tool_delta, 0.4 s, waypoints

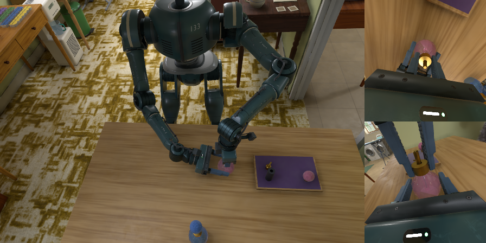R 78 915 448, 95 21 -22, -23 0 -97, 66. L 76 872 449, -1 100 0, -1 0 -100, 29. Base. Camera 956, -9 80 60, 99 11 0

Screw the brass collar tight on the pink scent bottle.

R500500500500500500490 L500500500500500497495 B500500500
